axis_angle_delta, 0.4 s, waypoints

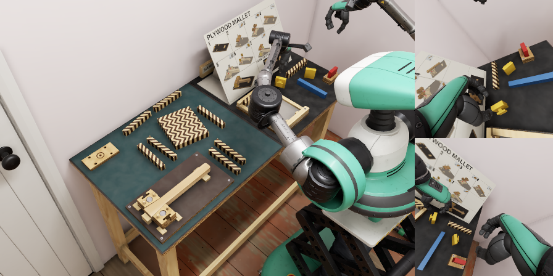R 521 -367 257, 0 0 -100, 100 -1 0, 25, tips 15 27 124, 23 67 125, 7 67 126, -10 40 66, -22 40 59. L 599 -187 109, 0 1 -100, -53 85 1, 29, tips 15 -25 125, 23 -68 125, 6 -68 126, -10 -41 66, -21 -39 59. Base. Camera -228 837 1116, 52 -40 -75, -61 -79 0

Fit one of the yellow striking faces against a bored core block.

right position: 0.0 0.1 0.0; gripper: 2.5; thumb: 0.0 0.0 0.0; index: 0.0 0.0 0.0; middle: 0.0 0.0 0.0; ring: 0.0 0.0 0.0; little: 0.0 0.0 0.0
left position: 0.5 -0.8 -1.9; rotation: -0.46 -0.78 -0.42 0.7; gripper: 2.9; thumb: -0.1 0.1 0.0; ring: 0.0 0.0 0.0; little: 0.0 0.0 -0.1
base: 0.0 0.0 0.0
